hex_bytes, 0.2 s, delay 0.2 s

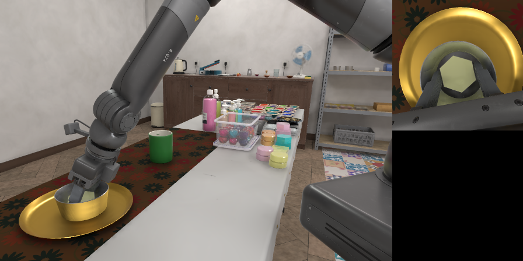R -252 297 517, -44 90 7, 15 0 99, 59. Camera 1025, 0 26 97, 100 -1 0

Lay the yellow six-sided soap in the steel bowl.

8727F85FC80080080076D
